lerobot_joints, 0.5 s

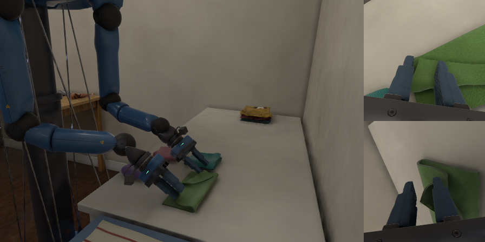R joints -26 -4 91 -25 -36 -53, 553 -52 853, 81 11 -58, -58 2 -81, 26. L joints -13 -8 95 -15 -31 165, 560 139 856, 83 -5 -55, -35 -82 -46, 32. Torso joints 736. Base. Camera 866 -692 1287, -41 87 -28, 90 43 2
{"right_j1.pos": -25.5, "right_j2.pos": -4.4, "right_j3.pos": 91.5, "right_j4.pos": -25.0, "right_j5.pos": -36.4, "right_j6.pos": -53.4, "right_grip.pos": 28, "left_j1.pos": -12.6, "left_j2.pos": -7.9, "left_j3.pos": 94.6, "left_j4.pos": -14.9, "left_j5.pos": -31.5, "left_j6.pos": 164.7, "left_grip.pos": 34, "t1.pos": 736.0, "forward.pos": 0.0, "left.pos": 0.0, "turn_left.pos": 0.0}

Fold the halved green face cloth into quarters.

{"right_j1.pos": -27.7, "right_j2.pos": -10.4, "right_j3.pos": 103.1, "right_j4.pos": -22.3, "right_j5.pos": -44.5, "right_j6.pos": -55.3, "right_grip.pos": 32, "left_j1.pos": -14.5, "left_j2.pos": -14.5, "left_j3.pos": 105.7, "left_j4.pos": -14.5, "left_j5.pos": -38.3, "left_j6.pos": 161.4, "left_grip.pos": 38, "t1.pos": 736.0, "forward.pos": 0.1, "left.pos": 0.0, "turn_left.pos": 0.0}
